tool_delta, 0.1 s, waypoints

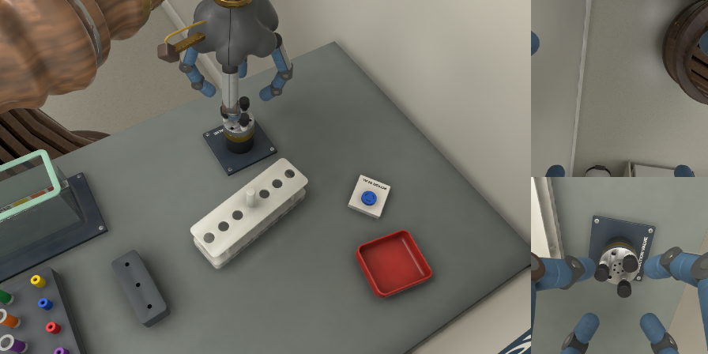R -36 531 478, 0 100 -1, 8 1 100, 73, tips 0 -46 179, 46 0 179, 0 46 179, -46 0 179. L -165 578 964, 0 100 -1, -6 -1 -100, 195, tips 0 110 179, 110 0 179, 0 -110 179, -110 0 179. Base. Camera 688, 2 86 50, 100 -2 0

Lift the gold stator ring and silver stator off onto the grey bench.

R500498498500500533499t500500500i500500500m500500500r500500500 L500500499500500500500 B499500500
